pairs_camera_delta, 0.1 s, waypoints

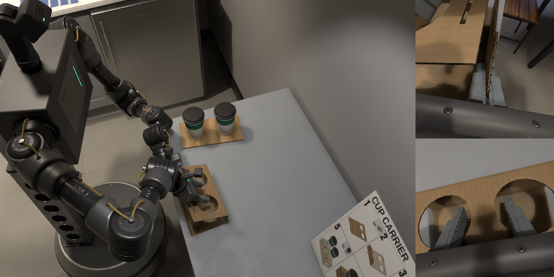R -18 183 1401, 58 33 75, 35 73 -59, 55. L -117 183 1468, 33 94 -9, -93 32 -16, 1. Camera 2081, -7 -61 -79

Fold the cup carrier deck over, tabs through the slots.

R: position x=-14 y=+7 z=+0 rotation rx=+3.6 ry=+6.1 rz=-5.0 grip=-1 | L: position x=+2 y=+3 z=+5 rotation rx=+0.8 ry=-0.6 rz=-0.1 grip=-1
